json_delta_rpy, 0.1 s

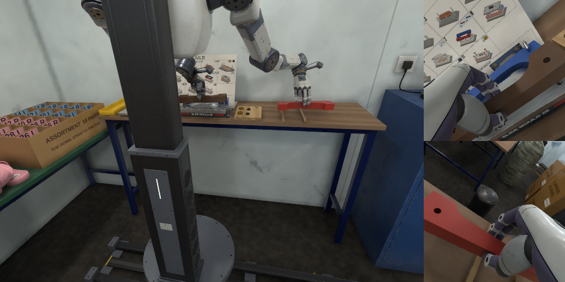R 453 -528 889, -11 -10 -99, -99 -5 12, 22, tips 15 28 124, 23 66 125, 6 65 125, -10 41 58, -22 41 53. L 400 -3 927, 15 0 -99, -99 5 -15, 22, tips 15 -29 124, 23 -66 125, 7 -66 126, -9 -41 57, -21 -40 52. Base. Camera -680 -310 1234, 87 21 -45, 21 -98 -5

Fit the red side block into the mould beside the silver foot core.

{"right": {"position": {"x": -0.1, "y": -0.1, "z": 6.2}, "grip": 0.08, "little": {"little_x": -0.4, "little_y": 1.0, "little_z": -1.6}}, "left": {"position": {"x": 0.1, "y": 0.0, "z": 7.6}, "grip": 0.07}}
